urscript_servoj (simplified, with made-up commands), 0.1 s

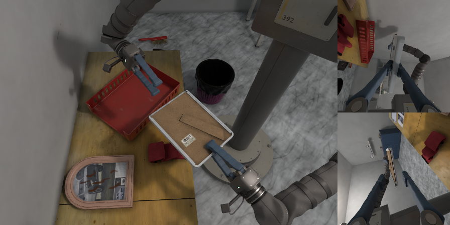R joints 106 15 141 95 28 144 41, 468 -328 262, 28 93 -24, -7 -23 -97, 50. L joints 50 14 -60 50 -59 95 -43, 546 -67 229, -28 -95 12, 4 11 99, 4. Camera 889 -7 901, -47 -29 -83, -55 84 1
right: servoj([1.8434, 0.2634, 2.4569, 1.6645, 0.4911, 2.5131, 0.7197])
right: rq_move(152)
left: servoj([0.8668, 0.2523, -1.0484, 0.8659, -1.0371, 1.6544, -0.7476])
left: rq_move(248)

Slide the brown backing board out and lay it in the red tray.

right: servoj([1.7971, 0.1953, 2.5099, 1.6772, 0.5638, 2.5213, 0.7072])
left: servoj([0.8652, 0.2510, -1.0464, 0.8653, -1.0339, 1.6565, -0.7497])
left: rq_move(255)
